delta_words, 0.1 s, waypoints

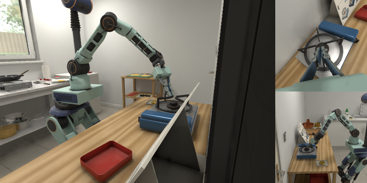R 181 217 808, 23 71 -66, -95 1 -32, 3. Base. Camera 354, 0 24 97, 100 2 0

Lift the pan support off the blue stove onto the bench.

R up 34 tipnear 1 close 3 B500500500
